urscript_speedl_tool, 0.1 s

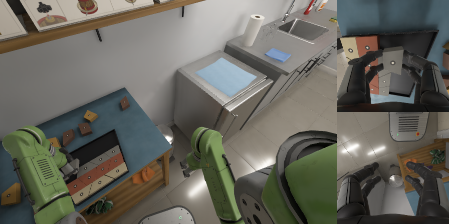R 116 664 210, 0 100 0, -96 0 -28, 60, tips 18 -38 146, 18 38 147, -18 38 147, -18 -38 147. L -431 663 211, 2 100 0, -65 1 76, 37, tips 19 26 146, 18 -27 146, -18 -27 146, -18 27 146. Base. Camera 730, 0 79 62, 100 0 0

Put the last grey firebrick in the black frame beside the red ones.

speedl(in_tool([0.000, 0.000, 0.000, 0.00, 0.00, 0.00]), a=5) # right
rq_move(134) # right
set_thumb([0.000, 0.000, 0.000]) # right
set_index([0.000, 0.000, 0.000]) # right
set_middle([0.000, 0.000, 0.000]) # right
set_ring([0.000, 0.000, 0.000]) # right
speedl(in_tool([0.057, 0.016, 0.008, 0.00, -0.01, 0.21]), a=5) # left
rq_move(210) # left
set_thumb([0.000, 0.000, 0.000]) # left
set_index([0.000, 0.000, 0.000]) # left
set_middle([0.000, 0.000, 0.000]) # left
set_ring([0.000, 0.000, 0.000]) # left
set_base([0.000, 0.000, 0.00])
